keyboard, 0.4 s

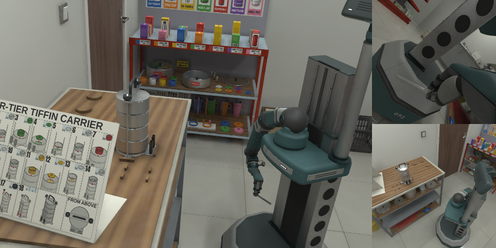R 475 1296 1792, -7 94 -33, 21 -31 -93, 0, tips 15 37 124, 21 52 125, 4 51 126. Base. Camera 1620, 3 45 90, 100 -6 0

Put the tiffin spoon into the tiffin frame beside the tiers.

> a1 w9
